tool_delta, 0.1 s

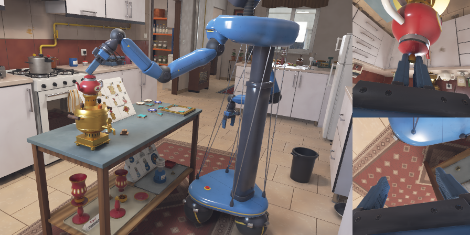R 449 669 1989, -3 100 4, -76 0 -65, 94. L -421 187 1302, -60 77 -24, 38 1 -93, 14. Base. Camera 1330, 1 30 95, 100 -5 0

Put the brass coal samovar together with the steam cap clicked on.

R500500500500500500500 L502500503500500500493 B500500500
